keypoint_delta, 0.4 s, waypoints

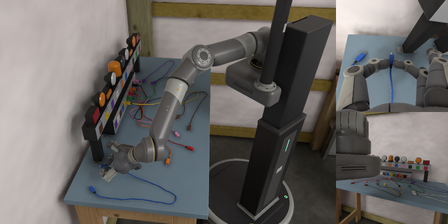R -252 878 812, -71 63 31, 27 -16 95, 7, tips 0 -18 158, 30 97 176, 0 13 160, -30 95 176. Base. Camera 1778, 0 60 80, 100 0 0

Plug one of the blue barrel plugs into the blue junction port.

R531486547513498532514500516t500506497i500500500m500491495r500500500 B500500500
